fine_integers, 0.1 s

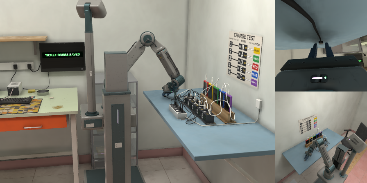R 159 -402 22, 77 17 -61, -21 98 0, 27. Base. Camera -2159 248 670, 95 -18 -25, -19 -98 0
15923,-40162,2162,-2390,22210,1198,2671,0,0,0

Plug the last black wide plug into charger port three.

16136,-40108,1453,-2385,22215,1181,2671,2,0,1
